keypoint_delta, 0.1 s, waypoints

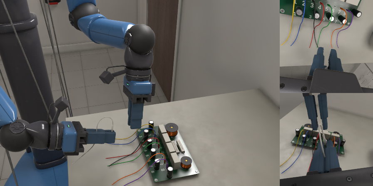R -79 531 530, 93 27 26, 35 -38 -86, 5. L -15 520 572, -7 94 -34, 31 -30 -90, 14. Camera 1502, 0 59 81, 100 0 0

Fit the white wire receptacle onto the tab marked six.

R500500500501499496497502504 L474493487493493487491495485
